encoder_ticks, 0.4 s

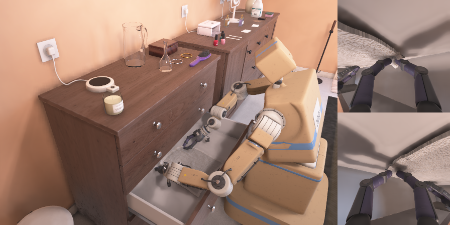R joints 97 -15 -113 62 -26 -34 25, 562 146 16, 56 44 -70, -62 78 -1, 9, tips 0 -12 146, 0 14 147. L joints 44 51 -18 76 -51 3 -55, 580 373 16, 58 -51 -63, 66 75 0, 8, tips 0 12 146, 0 -12 147. Torso joints 16. Camera 28 1172 1020, 45 -70 -55, -84 -54 1
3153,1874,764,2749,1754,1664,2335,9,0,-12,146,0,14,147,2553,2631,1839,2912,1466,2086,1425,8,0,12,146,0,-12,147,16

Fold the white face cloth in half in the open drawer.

3149,1865,766,2744,1751,1660,2336,0,0,-3,146,0,5,147,2539,2633,1845,2931,1471,2080,1432,0,0,4,147,0,-3,147,16
